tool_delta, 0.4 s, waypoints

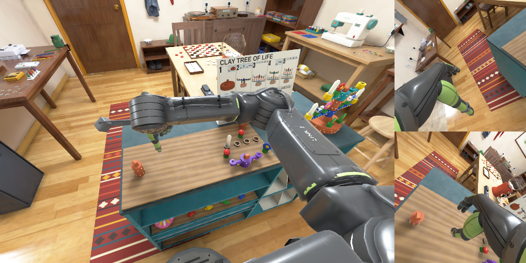R -128 393 348, 2 100 1, -18 -1 98, 52, tips 15 13 124, 23 80 125, 6 80 125, -10 40 66, -22 39 60. L -485 270 138, 0 100 1, 30 1 -95, 96, tips 15 12 123, 21 -106 124, 4 -106 125, -13 -107 122, -28 -104 102. Base. Camera 534, 0 71 71, 100 0 0

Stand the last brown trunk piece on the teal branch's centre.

R591471530500501493500t500500500i500500500r500500500l501500499 L500500500500500500500 B500500500
